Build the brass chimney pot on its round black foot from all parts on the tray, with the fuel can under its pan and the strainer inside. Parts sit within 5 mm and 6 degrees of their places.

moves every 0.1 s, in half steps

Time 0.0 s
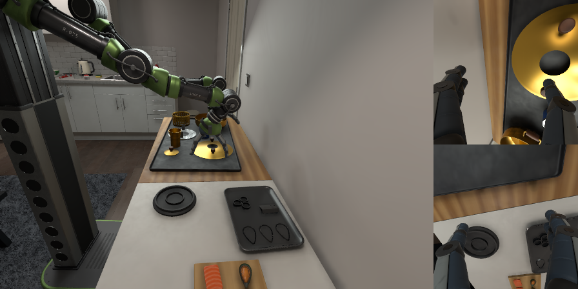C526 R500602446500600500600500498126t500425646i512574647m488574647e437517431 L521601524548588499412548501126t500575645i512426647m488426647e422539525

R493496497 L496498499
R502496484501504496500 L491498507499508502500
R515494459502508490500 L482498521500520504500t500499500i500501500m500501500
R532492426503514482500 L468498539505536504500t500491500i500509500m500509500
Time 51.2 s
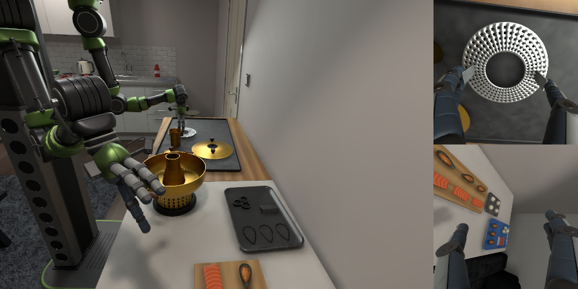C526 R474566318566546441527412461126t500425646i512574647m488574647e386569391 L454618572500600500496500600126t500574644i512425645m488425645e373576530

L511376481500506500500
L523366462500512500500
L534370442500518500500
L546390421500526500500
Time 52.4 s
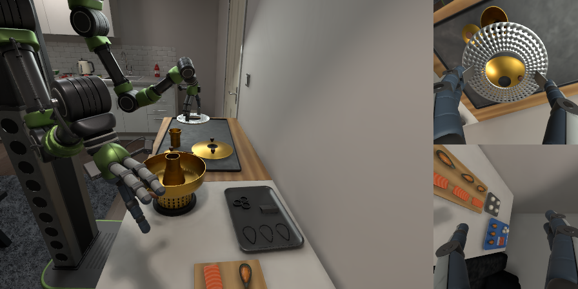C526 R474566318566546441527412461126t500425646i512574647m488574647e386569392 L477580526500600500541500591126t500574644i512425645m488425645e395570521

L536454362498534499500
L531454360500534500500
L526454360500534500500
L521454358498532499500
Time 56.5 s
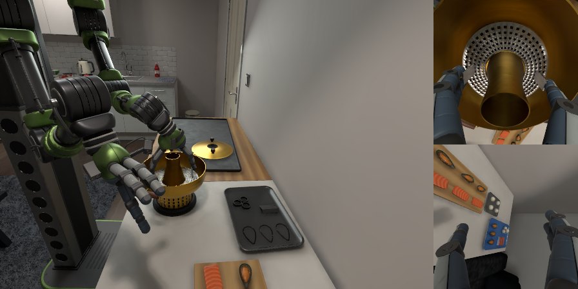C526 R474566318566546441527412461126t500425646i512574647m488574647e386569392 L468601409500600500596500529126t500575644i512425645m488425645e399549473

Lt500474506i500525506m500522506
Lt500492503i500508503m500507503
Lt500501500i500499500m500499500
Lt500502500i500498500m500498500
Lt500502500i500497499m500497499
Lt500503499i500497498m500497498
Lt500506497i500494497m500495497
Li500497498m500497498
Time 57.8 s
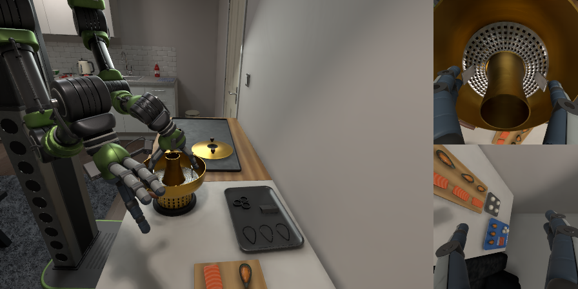C526 R474566318566546441527412461126t500425646i512574647m488574647e386569392 L468601409499600500596501529126t500583641i512419642m488419642e399549473

L499424502497498497500
L498384506492494493500
L498370516487488489500
L503386537485468484500
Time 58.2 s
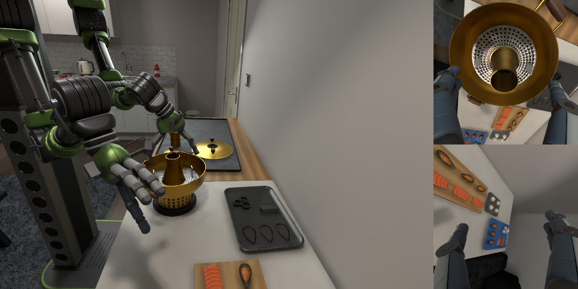C526 R474566318566546441527412461126t500425646i512574647m488574647e386569392 L469586409503600496595498532126t500583641i512419642m488419642e399550473

L507414560480448480500t500495503i500503502m500503502
L512446577476430478500t500487504i500511504m500511504
L515468585470422476500t500487504m500511504
L517484587465420474500t500490502i500509503m500509503
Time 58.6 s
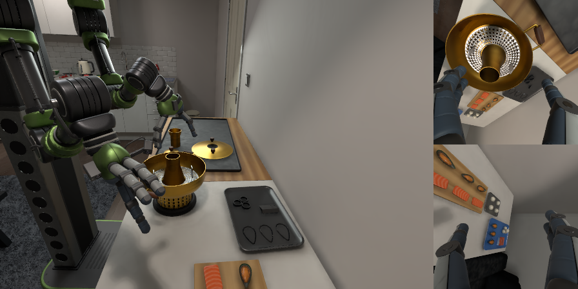C526 R474566318566546441527412461126t500425646i512574647m488574647e386569392 L472575421520597485575494565125t500571645i512428646m488428646e397555478

L515492587461420473500t500487500i500511501m500511501
L514500584457422473500t500488500i500513501m500513501
L514502584452426474500t500489500i500512500m500512500
L514506584448428474500t500489500i500511500m500511500
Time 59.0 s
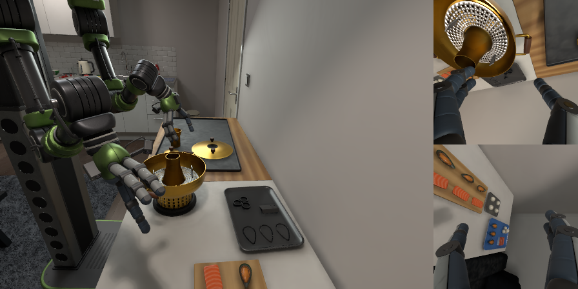C526 R474566318566546441527412461126t500425646i512574647m488574647e386569392 L474575432539589477546503589101t500558646i512441647m488441647e393562488

L514508582445430475500t500488500i500511500m500511500
L514510584442430478500t500489500i500512500m500512500
L515512585440432482500t500489500i500511500m500512500
L516514589439432486500t500488500i500511500m500512500
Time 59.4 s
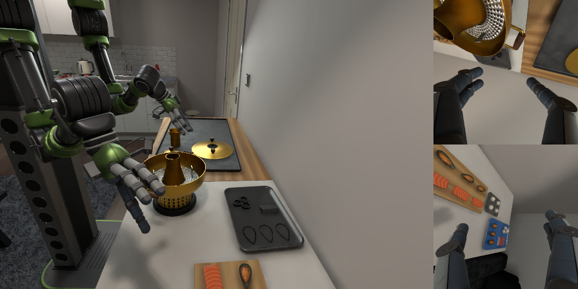C526 R474566318566546441527412461126t500425646i512574647m488574647e386569392 L478576446562572470507533594071t500543646i512455647m488456647e387569499

L517516592437432492500t500488500i500512500m500512500
L518518596435434497500t500488500i500512500m500512500
L521518599433434503500t500489500i500512500m500512500
L522520602432436511500t500495500i500511500m500506500
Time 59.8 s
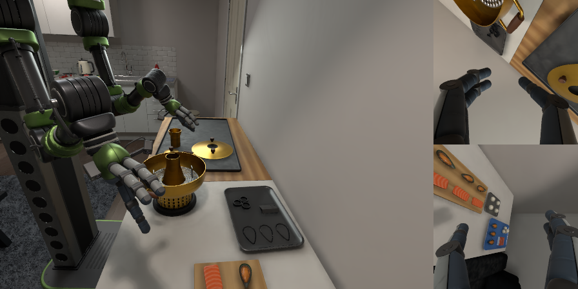C526 R474566318566546441527412461126t500425646i512574647m488574647e386569392 L482579461574560471476564573043t500529646i512469647m488469647e382573509

L523522605432438515500t500496500i500505500m500505500
L524522607433440520500t500497499
L524524607431442524500t500490497i500505498m500507498
L524522609430444527500t500497499i500503499m500502499
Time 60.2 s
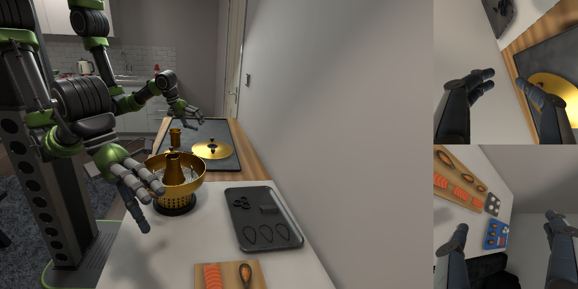C526 R474566318566546441527412461126t500425646i512574647m488574647e386569392 L486583478577559474450580533031t500523644i512475646m488475646e380574516

L524524609431444530500t500502501i500501500m500501500
L525522610431446532500
L526524608431448532500t500503501m500500501
L526522608430448534500
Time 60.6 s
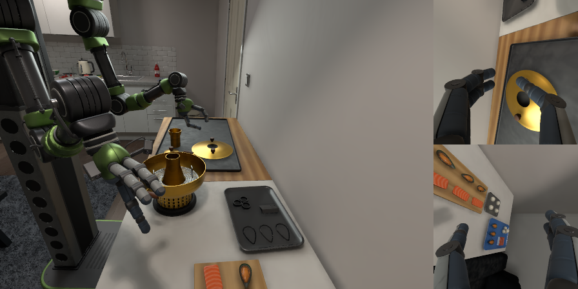C526 R474566318566546441527412461126t500425646i512574647m488574647e386569391 L490587495574562473433573485035t500527646i512474646m488474647e382574522

L524522607431448536500
L525522605432450539500
L524522603433450541500
L523520598436450545500
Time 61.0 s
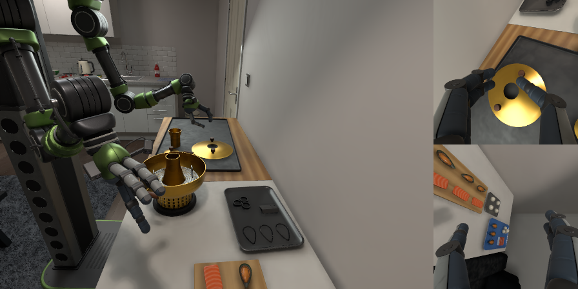C526 R474566318566546441527412461126t500425646i512574647m488574647e386569391 L495591512568567470431544442035t500527646i512474646m488475647e386573529

L522518596440448548500
L522516589444448552500
L521516582449448556500
L519514575455450562500
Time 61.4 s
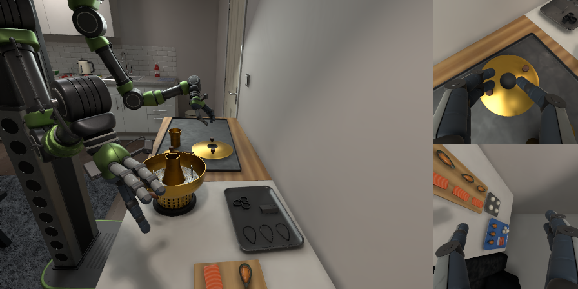C526 R474565318566546441527412461126t500425646i512574647m488574647e386569391 L498594526556575466445503417035t500527646i512474646m488475647e394570536

L517512568460452568500
L516508561467454573500
L516508555470456574500
L515508551476456576500
